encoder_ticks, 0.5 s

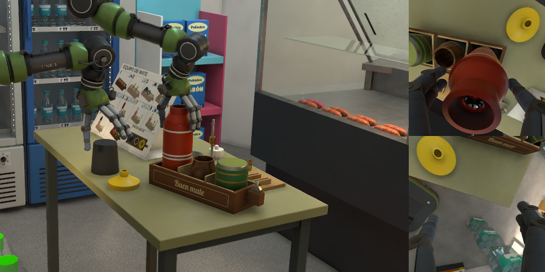R joints -17 -11 110 13 -107 59, 396 -150 176, 32 -27 -91, 71 -57 41, 126, tips 0 -75 146, 12 74 147, -12 74 147. L joints -26 44 34 -9 -109 -17, 604 -26 188, 10 -9 -99, -73 67 -13, 101, tips 0 60 146, 12 -58 147, -12 -58 147. Torso joints 827. Base. Camera 433 -1788 666, 13 95 -28, 99 -13 5
1852,1918,3302,2198,825,2721,126,0,-75,146,12,74,147,-12,74,147,1748,2551,2434,1945,806,1856,101,0,60,146,12,-58,147,-12,-58,147,827,0,0,2048

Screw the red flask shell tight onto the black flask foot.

1852,1918,3302,2198,825,2721,126,0,-75,146,12,74,147,-12,74,147,1775,2557,2423,2150,802,2233,101,0,60,145,12,-58,147,-12,-59,147,828,0,0,2048
